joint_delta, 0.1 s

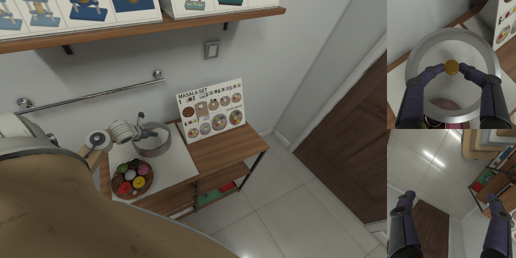R joints -13 139 18 121 -60 38 55, 302 -398 467, 0 0 -100, 0 100 0, 126, tips 0 -74 146, 0 74 147. L joints -17 19 27 112 -37 -57 137, 361 488 172, 59 23 -77, 36 -93 0, 20, tips 0 19 145, 0 -18 146. Torso joints 672. Base. Head 33 49. Camera 79 43 758, 55 36 -76, 55 -84 0

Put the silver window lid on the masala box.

R499500500499500500499500 L394489573567417576532485t500478490i500533483 B500500500 E500500
